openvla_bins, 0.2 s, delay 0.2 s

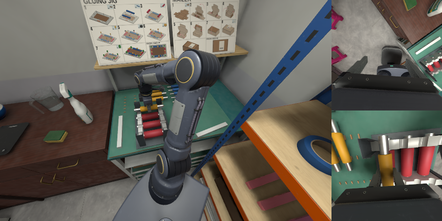R -106 -16 702, 0 65 76, 22 74 -64, 33. L -490 119 222, 0 66 75, 53 -64 56, 110. Base. Head -58 49. Camera 638, 0 -66 -75

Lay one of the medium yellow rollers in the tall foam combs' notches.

128 132 133 128 127 129 111 128 128 128 128 128 128 255 128 128 128 128 128
